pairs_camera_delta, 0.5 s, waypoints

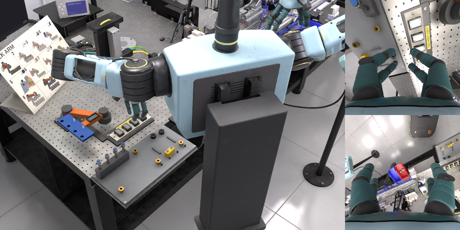R 400 -305 1365, 1 75 66, -95 20 -22, 112, tips 19 -66 131, 19 66 131, -19 66 131, -19 -66 131. L -146 -6 1585, -1 75 66, -48 -59 65, 28, tips 19 22 130, 19 -22 130, -19 -22 130, -19 21 130. Base. Camera 1180, 0 -75 -67

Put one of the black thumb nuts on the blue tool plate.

R: position x=+1 y=+0 z=+1 rotation rx=-0.1 ry=+0.0 rz=+0.1 | L: position x=+106 y=+33 z=+75 rotation rx=+0.5 ry=-29.4 rz=-27.5 grip=+3 thumb thumb_x=+0 thumb_y=+1 thumb_z=+1 index index_x=+0 index_y=-2 index_z=+1 middle middle_x=+0 middle_y=-2 middle_z=+1 ring ring_x=+0 ring_y=+2 ring_z=+1 | base forward=+0 left=+0 turn_left=+0.0
